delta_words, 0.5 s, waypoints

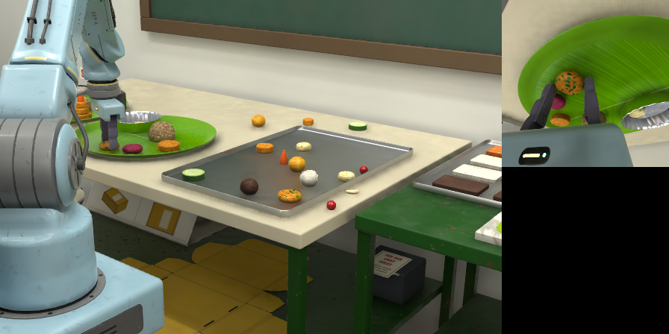R -303 411 1424, 0 100 0, -45 0 90, 47. Camera 435, 0 32 95, 100 0 0

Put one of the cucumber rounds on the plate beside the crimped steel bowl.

R right 46 up 38 near 41 cw 4 open 5
